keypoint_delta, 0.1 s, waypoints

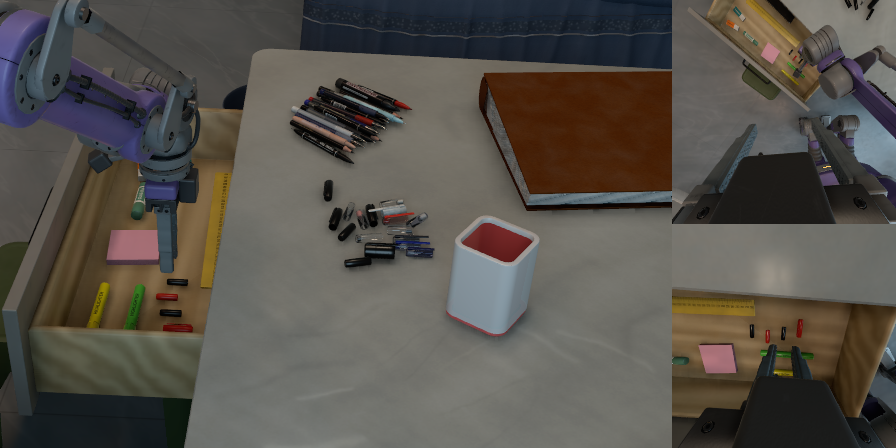R -181 875 1167, 0 100 0, -3 0 -100, 21. L -350 446 1149, 0 100 0, 70 0 -72, 80. Camera 979, 3 57 82, 100 -5 0

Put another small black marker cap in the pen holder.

R498518499503500502506500502 L500499500
